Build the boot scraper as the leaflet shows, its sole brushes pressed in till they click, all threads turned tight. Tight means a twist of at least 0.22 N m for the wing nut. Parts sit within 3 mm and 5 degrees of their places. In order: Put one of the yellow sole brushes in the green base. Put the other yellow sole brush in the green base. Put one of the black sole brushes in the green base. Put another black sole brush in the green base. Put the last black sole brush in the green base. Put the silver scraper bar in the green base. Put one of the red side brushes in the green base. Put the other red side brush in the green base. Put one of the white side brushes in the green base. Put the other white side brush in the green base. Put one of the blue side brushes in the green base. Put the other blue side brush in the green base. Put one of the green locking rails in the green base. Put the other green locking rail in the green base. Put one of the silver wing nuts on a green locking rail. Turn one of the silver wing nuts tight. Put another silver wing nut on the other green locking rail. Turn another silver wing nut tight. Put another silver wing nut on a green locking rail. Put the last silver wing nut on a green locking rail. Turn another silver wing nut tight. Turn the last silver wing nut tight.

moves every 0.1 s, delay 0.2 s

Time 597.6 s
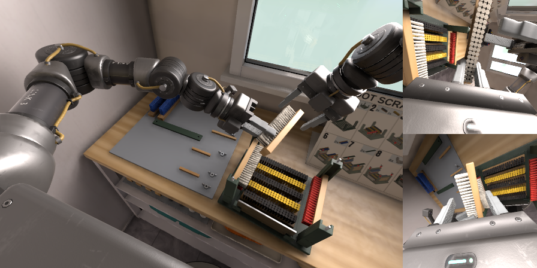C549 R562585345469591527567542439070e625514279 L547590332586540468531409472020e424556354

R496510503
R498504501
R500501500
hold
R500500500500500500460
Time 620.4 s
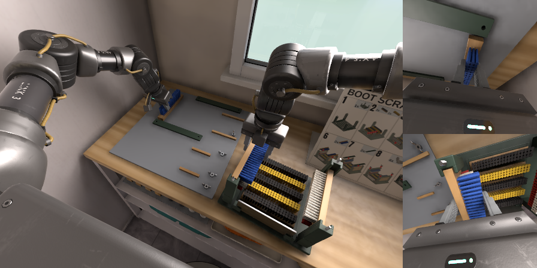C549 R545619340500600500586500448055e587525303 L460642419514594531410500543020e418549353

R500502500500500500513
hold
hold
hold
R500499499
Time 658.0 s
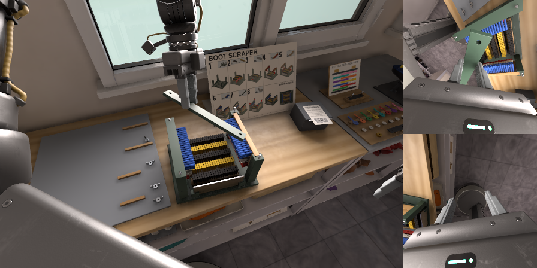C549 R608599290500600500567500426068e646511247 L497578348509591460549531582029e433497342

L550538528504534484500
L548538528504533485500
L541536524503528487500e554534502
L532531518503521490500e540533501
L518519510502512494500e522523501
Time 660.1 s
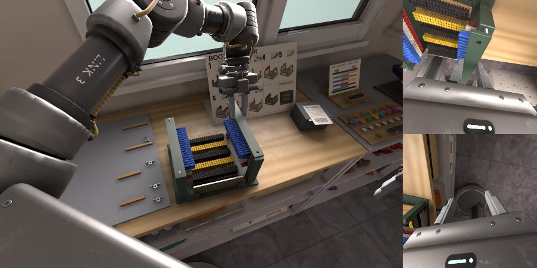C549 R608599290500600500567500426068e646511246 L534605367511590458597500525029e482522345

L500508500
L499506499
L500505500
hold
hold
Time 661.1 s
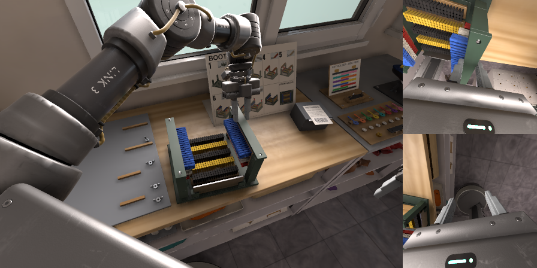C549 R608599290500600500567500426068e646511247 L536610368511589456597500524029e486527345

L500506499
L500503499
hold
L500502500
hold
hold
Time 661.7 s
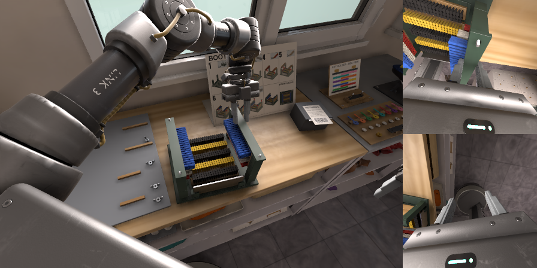C549 R608599291500600500567500426068e646511247 L536613368511589456597500525029e486529345

L500502500500500499513
hold
L500502500500500500500
hold
hold
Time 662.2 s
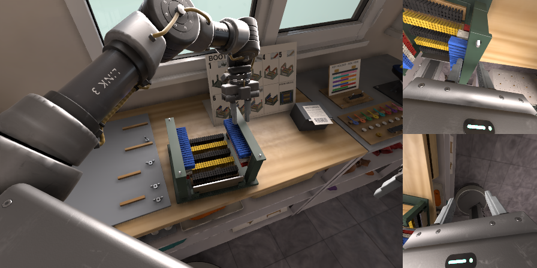C549 R608599291500600500567500426068e646511247 L536613368511589457597500524041e485529346

hold
hold
hold
hold
hold
hold
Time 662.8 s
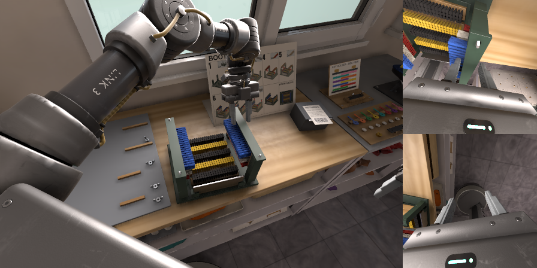C549 R608599290500600500567500426068e646511246 L536613368511589456597500525042e486529346

L499499499
hold
hold
hold
L498487500
L493476501501499500485
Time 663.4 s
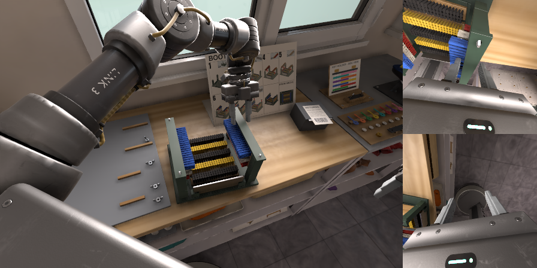C549 R608599290500600500567500426068e646511247 L536613367511589457597500525042e485529346

L478475502503498501500
L461483503505497503500
L447491506507495504500
L440497507508494504500e440488513
L437500507508495504500e437493510
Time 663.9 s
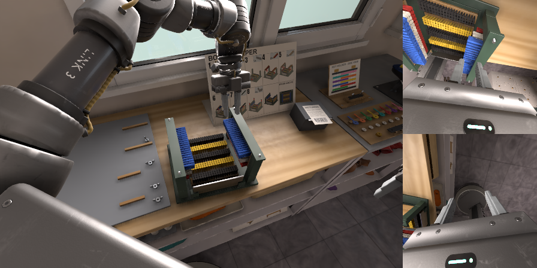C549 R608599291500600500567500426068e646511247 L524604369510592462596501528027e475519347

L436500507508495505500e440493505
L438500506508494505500e440496501
L438500506508494504500e441498498
L437501506508495504500e443498494
L437502506508495504500e447499491
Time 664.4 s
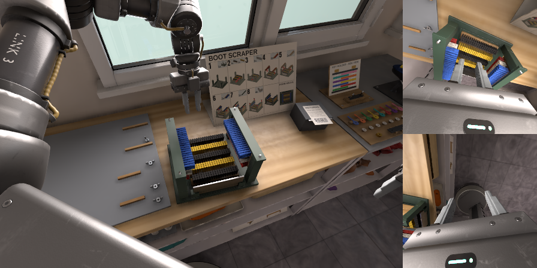C549 R608599290500600500567500426068e646511247 L491604372507597477592503539027e443515351

L440506506508494504500e450501489
L444512506508494503500e454504488
L455529505507496502500e461522494
L465546504505497502500e471534500
L471555504504497502500e479543503
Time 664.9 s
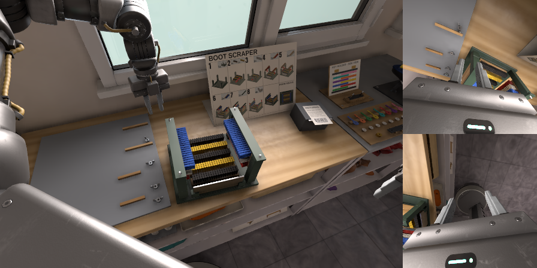C549 R608599291500600500567500426068e646511247 L461608375503600493588501548027e415515346

L474556504504497501500e481541501
L479550502503498501500e485537500
L485539501502499501500e491530500
L492523500e495520500
L498509500501500500500
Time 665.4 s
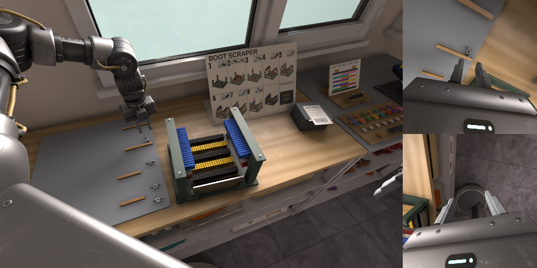C549 R608599290500600500567500426068e646511246 L447635376500600499586500552027e403535346

hold
hold
hold
hold
L500502500500504500506
L500505501500508500500
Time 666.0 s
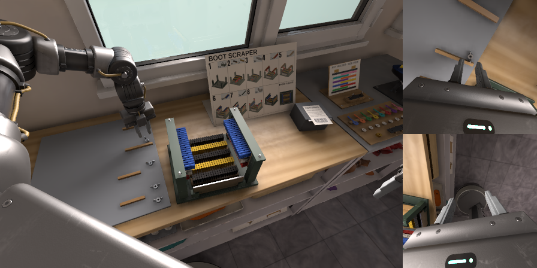C549 R608600290500600500567500426068e646511247 L446639377500600500586500552027e401541346

L500511501500512500500
L500516501500514500500
L500520501500510500500
L500519501
L499515500
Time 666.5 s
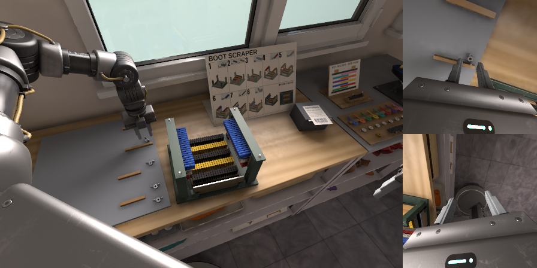C549 R608600291500600500567500426068e646511247 L446644377500600500593500538033e403543347

L500509500
L500504499
hold
L500500500
L500500500500500500467
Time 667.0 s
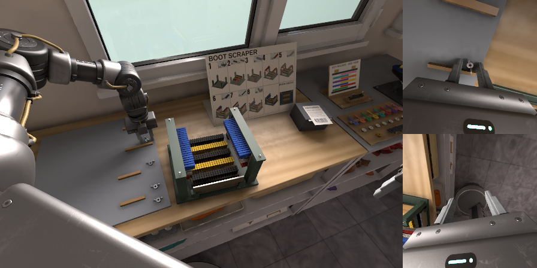C549 R608600290500600500567500426068e646511247 L446650377500600500594500535033e404546348

hold
hold
hold
hold
hold
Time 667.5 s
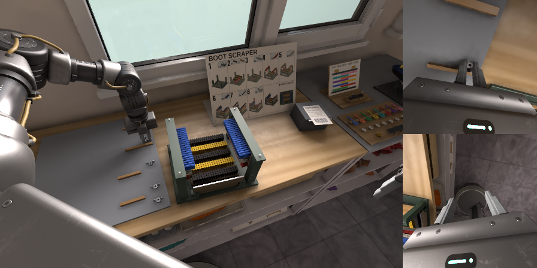C549 R608600290500600500567500426068e646511247 L446650377500600500594500535013e404547348

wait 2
L501484500
L502467499500501500500
L505451497500502500500e493472495
L509443495500503500500e497466495
L513437494500503500500e501463495
L516437493500504501500
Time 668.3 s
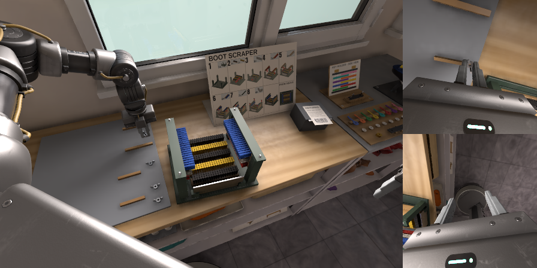C549 R608600290500600500567500426068e646511247 L447638377501600500594500533013e402540346

L520440491499505501500e510462496
L526448488499507500500e517461497
L539468482499511500500e527471503
L552487475500515500500e538482509
L560497472500517500500
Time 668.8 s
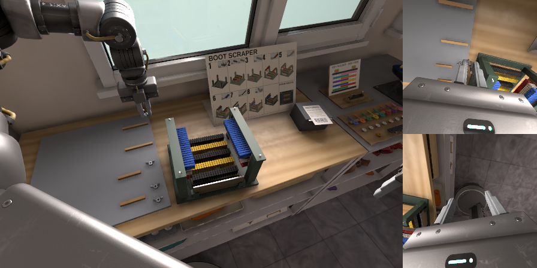C549 R608600290500600500567500426068e646511247 L456607372500600500597499525013e405520344

L562498472500517500500
L561498472499517500500
L560498472499517500500
L560497472500517499500e557493502
L560498472500517499500e558493498
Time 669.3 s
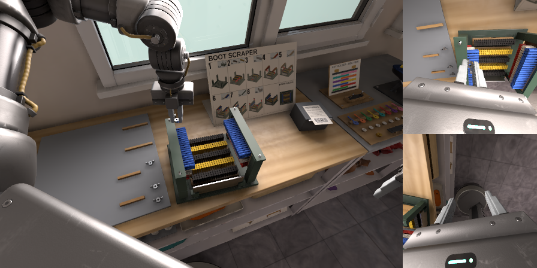C549 R608600290500600500567500426068e646511247 L486603359499600500600501496013e429514349

L561497472500517499500e560494494
L560498472499516500500e560497491
L560497472500516500500e559498487
L559498472500517500500e558499483
L555500474500516499500e552500481
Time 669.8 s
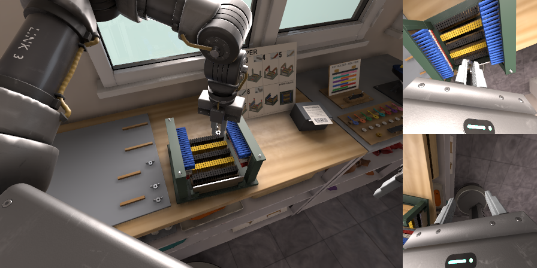C549 R608600290500600500567500426068e646511247 L518602344500600500594500466013e461511348

L547503478500513499500
L530509486500508499500
L513514494500504500500
L502510499
hold
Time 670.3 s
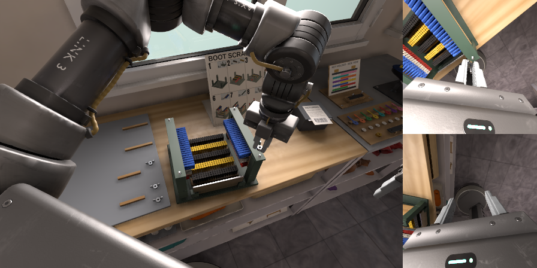C549 R608600291500600500567500426068e646511247 L544604332500600500583500444013e486512340

L499500500500500499500
hold
L500500500
hold
L500501500
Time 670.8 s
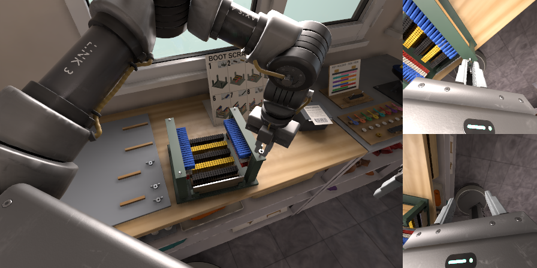C549 R608600291500600500567500426068e646511247 L545606332500600500582500442013e487514340

L500502500
L500503500
L500505500
L500506500
L500506500
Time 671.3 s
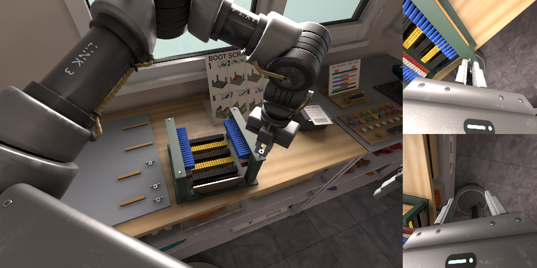C549 R608600290500600500567500426068e646511247 L545607332500600500582500443013e488514340

L500505500
L500503500
hold
hold
L500501500500501500500
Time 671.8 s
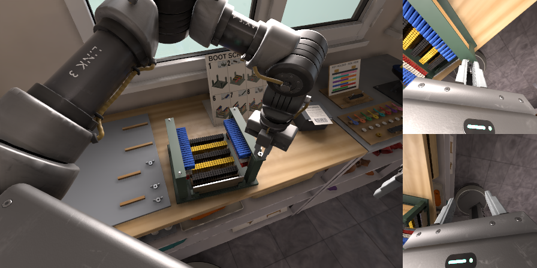C549 R608600290500600500567500426068e646511247 L545610332500600500582500443013e488516340

L500503500500505500500
L499503500500518500500
L500502500500533500500
L500503500500545500500
L500503500500551500500e504489493
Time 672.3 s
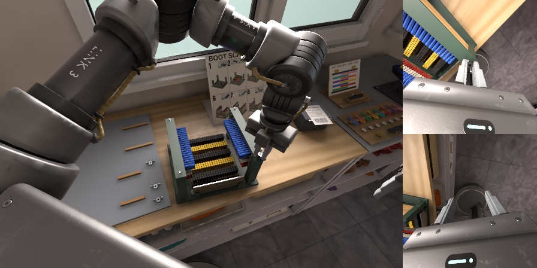C549 R608600291500600500567500426068e646511247 L545610332500600500571500429013e489516340

L500503500500542500500
L500503500500528500523
L500503500499514500500
L500502500499506500500
L500500500
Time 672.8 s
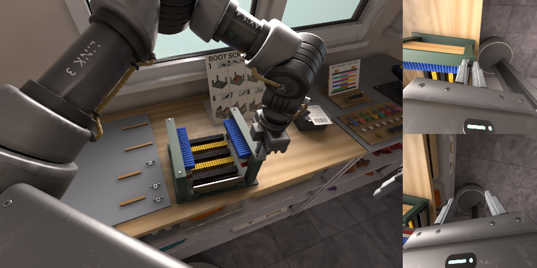C549 R608600291500600500567500426068e646511247 L545611332500600500511500401020e490512338

hold
L499498502501500500500
L498496505501499500500
L490497505501494500500
L482499504500489500500
